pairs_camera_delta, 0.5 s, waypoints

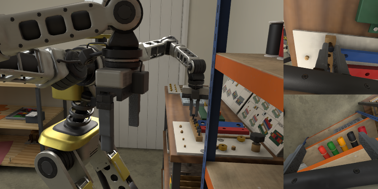R -36 68 462, -2 97 24, 33 -22 92, 110. L 230 84 1096, -2 97 24, 98 7 -19, 12. Base. Camera 399, 2 -97 -24

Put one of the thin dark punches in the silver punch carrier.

R: position x=-1 y=+0 z=+1 | L: position x=+1 y=-39 z=-10 rotation rx=+0.1 ry=-0.8 rz=-0.4 grip=-12 | base forward=+0 left=+0 turn_left=+0.0
